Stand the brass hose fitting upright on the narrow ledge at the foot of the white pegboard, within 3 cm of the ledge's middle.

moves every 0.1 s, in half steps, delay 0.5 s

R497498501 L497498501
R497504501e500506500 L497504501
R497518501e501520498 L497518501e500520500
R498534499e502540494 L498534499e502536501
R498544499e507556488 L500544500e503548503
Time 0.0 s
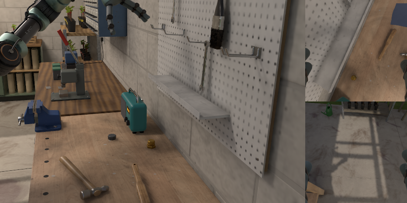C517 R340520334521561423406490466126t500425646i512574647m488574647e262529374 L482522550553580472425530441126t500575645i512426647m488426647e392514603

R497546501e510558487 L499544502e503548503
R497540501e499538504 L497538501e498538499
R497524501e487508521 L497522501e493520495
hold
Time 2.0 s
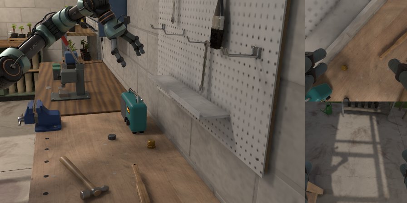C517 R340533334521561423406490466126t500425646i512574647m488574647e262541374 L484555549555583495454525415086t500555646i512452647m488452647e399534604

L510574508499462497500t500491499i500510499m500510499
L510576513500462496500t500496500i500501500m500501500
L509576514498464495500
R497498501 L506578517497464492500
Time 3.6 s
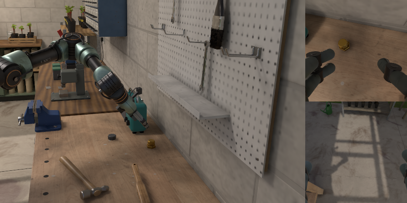C517 R340533335521561423406490466126t500425646i512574647m488574647e262541374 L492625567546575547557515419062t500540646i512461647m488461647e421548596

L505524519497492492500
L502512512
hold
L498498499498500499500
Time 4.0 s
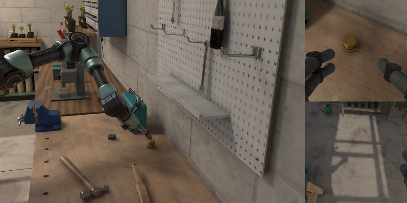C517 R341533334521561423406490466126t500425646i512574647m488574647e262541374 L494642577546572552572504431062t500540646i512461647m488461647e426549592

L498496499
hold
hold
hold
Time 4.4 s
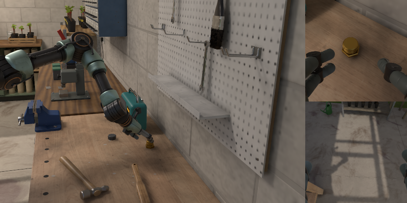C517 R341533334521561423406490466126t500425646i512574647m488574647e262541374 L495645579547571553574501433062t500540646i512461647m488461647e428549590

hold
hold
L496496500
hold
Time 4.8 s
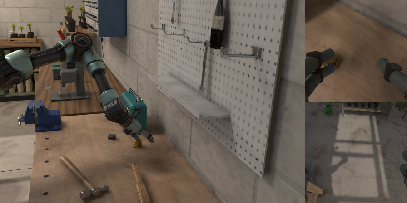C517 R340533334521561423406490466126t500425646i512574647m488574647e262541374 L495645579547571552574500433062t500540646i512461647m488461647e427550591

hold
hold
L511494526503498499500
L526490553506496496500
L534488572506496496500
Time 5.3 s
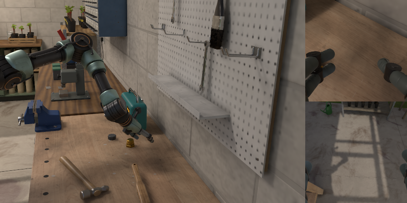C517 R341533334521561423406490466126t500425646i512574647m488574647e262541374 L495645579547571552574500433062t500540646i512461647m488461647e427550592

L537486581504496495500
L534486578504496495500
L527488562504496495500
L520490547e480540513
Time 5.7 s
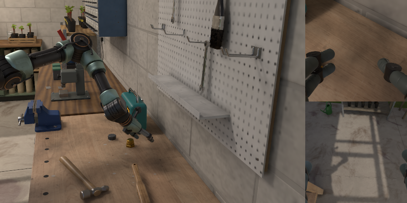C517 R341533334521561423406490466126t500425646i512574647m488574647e262541374 L497644583547570554575500434062t500540646i512461647m488461647e425553594

L514492529e482542512
L505496515
hold
hold
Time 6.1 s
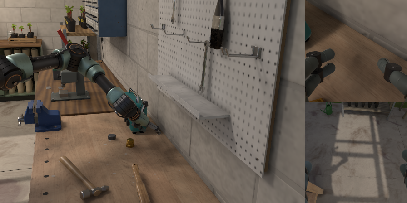C517 R340533335521560423406490466126t500425646i512574647m488574647e262541374 L505642599547567557577500436062t500540646i512461647m488461647e418564601

hold
hold
hold
R497502501e499504502 L498502499
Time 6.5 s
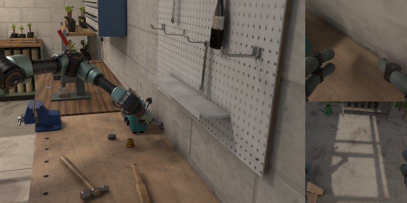C517 R341533334521561423406490466126t500425646i512574647m488574647e262541374 L508641604547566558578500437062t500540646i512461647m488461647e415569602

R497514501e499514502 L497512501e500518500
R496524500e499526502 L497524501e500528500
R496526500e499526504 L498524499e500528500
R496514500e499514504 L498512499e500516500
Re499504502 Le500504500
hold
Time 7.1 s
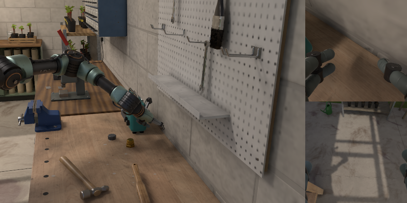C517 R341534334521561423406490466126t500425646i512574647m488574647e262543374 L508642604548566558578500437062t500540646i512461647m488461647e415571603

hold
R498500499
hold
L489494489500496500500e503492497
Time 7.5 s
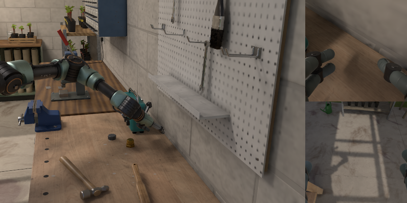C517 R341538334521561423406490466126t500425646i512574647m488574647e262546375 L508646604547566559578500437062t500540646i512461647m488461647e415574603

L475488475502492501500e507480499
L460480460501490503500e509484495
Re501502496 L447476449501486503500e513466490
L438480441501484503500e520450487
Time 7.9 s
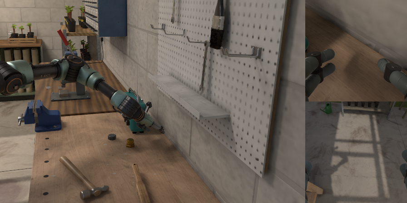C517 R341538334521561423406490466126t500425646i512574647m488574647e262547374 L508646604547566559578500437062t500540646i512461647m488461647e415574603

L428486437501486503500e526444478
L421496438499486502500e526448474
L420506442497488501500e527452470
L429514452497490501500e528458468
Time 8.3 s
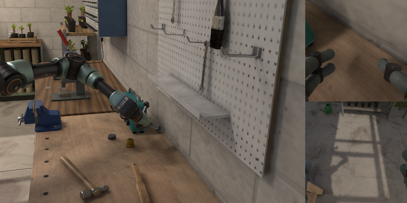C517 R341538335521561423406490466126t500425646i512574647m488574647e262546374 L502643598543566562581501442062t500540646i512461647m488461647e417570601

L441518466496492499500e529466466
L459518479496492499500e523472470
L478512489496494499500
L491504496
